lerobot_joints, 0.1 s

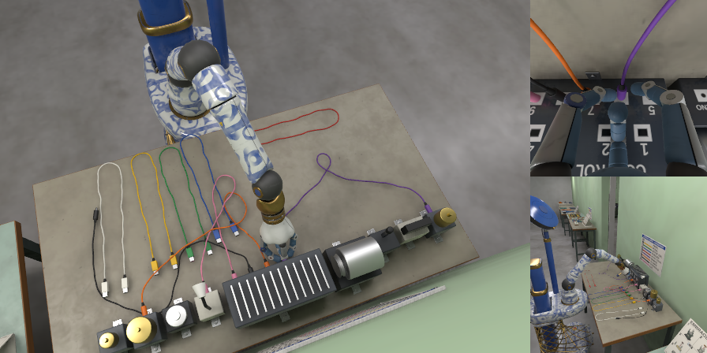R joints -6 33 7 91 -26 23 -28, 701 95 49, 58 0 -81, 42 86 29, 25, tips 0 -12 142, 25 14 147, 18 -11 95. Torso joints 401. Base. Camera 866 -42 1086, -37 16 -92, 34 94 2
{"j1.pos": -6.3, "j2.pos": 33.4, "j3.pos": 6.5, "j4.pos": 90.5, "j5.pos": -26.0, "j6.pos": 23.3, "j7.pos": -27.6, "grip.pos": 18, "thumb_x.pos": 0.0, "thumb_y.pos": -12.0, "thumb_z.pos": 142.3, "index_x.pos": 24.9, "index_y.pos": 14.4, "index_z.pos": 146.6, "middle_x.pos": 17.5, "middle_y.pos": -10.6, "middle_z.pos": 95.2, "t1.pos": 401.4, "forward.pos": 0.0, "left.pos": 0.0, "turn_left.pos": 0.0}

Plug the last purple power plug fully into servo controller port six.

{"j1.pos": -6.0, "j2.pos": 32.8, "j3.pos": 7.2, "j4.pos": 91.4, "j5.pos": -25.8, "j6.pos": 24.4, "j7.pos": -28.4, "grip.pos": 17, "thumb_x.pos": 0.0, "thumb_y.pos": -12.1, "thumb_z.pos": 142.4, "index_x.pos": 24.9, "index_y.pos": 14.3, "index_z.pos": 146.6, "middle_x.pos": 17.9, "middle_y.pos": -10.8, "middle_z.pos": 95.7, "t1.pos": 401.4, "forward.pos": 0.0, "left.pos": 0.0, "turn_left.pos": 0.0}
